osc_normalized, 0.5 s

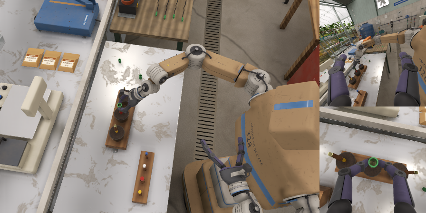R 628 -384 175, 63 -9 -77, -13 -99 1, 17, tips 0 -16 146, 0 18 146. L 280 -11 509, 4 -100 -7, -97 -2 -25, 126, tips 0 75 146, 0 -74 147. Base. Camera 580 273 1387, -11 -46 -88, -99 16 4

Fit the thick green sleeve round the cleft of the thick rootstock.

[-0.005, 0.001, -0.081, 0.000, 0.000, 0.000, 0.96, 0.000, 0.000, 0.000, 0.000, 0.000, 0.000, 0.000, 0.000, 0.000, 0.000, 0.000, 0.000, -1.00, 0.000, 0.000, 0.000, 0.000, 0.000, 0.000, 0.000, 0.000, 0.000]
